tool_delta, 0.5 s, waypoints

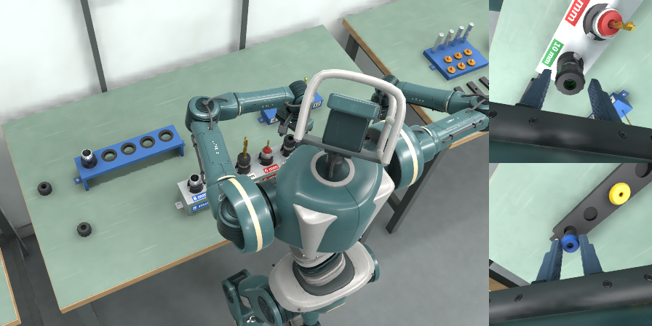R 514 1439 1149, -1 100 0, -100 -1 6, 25. L 224 1362 1037, 0 100 0, -72 0 69, 54. Base. Camera 2307, 5 82 57, 100 -6 0

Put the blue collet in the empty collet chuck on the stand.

R499500456500500500491 L500500405500500500500 B500500500
